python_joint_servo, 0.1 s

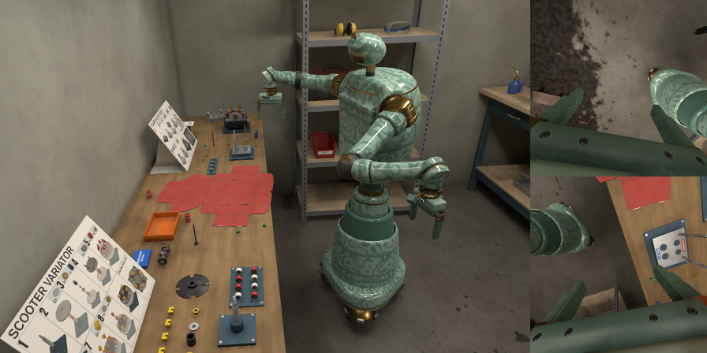R joints 87 68 -66 116 141 -131 26, 413 -337 223, 1 1 -100, 93 -36 0, 110. L joints 69 14 95 120 65 131 0, 155 573 83, 0 0 -100, 0 -100 0, 110. Torso joints 349. Base. Camera 935 1438 832, -23 -86 -46, -96 28 -4
right.servo_j([1.512, 1.195, -1.155, 2.019, 2.459, -2.287, 0.450])
right.gripper.move(0.110)
left.servo_j([1.207, 0.243, 1.659, 2.087, 1.130, 2.290, 0.007])
left.gripper.move(0.110)
torso.move(0.349)
base.move(0.000, 0.000, 0.000)

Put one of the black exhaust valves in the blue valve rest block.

right.servo_j([1.512, 1.194, -1.156, 2.019, 2.459, -2.287, 0.451])
left.servo_j([1.206, 0.243, 1.659, 2.085, 1.130, 2.290, 0.008])
base.move(0.029, 0.011, 0.065)
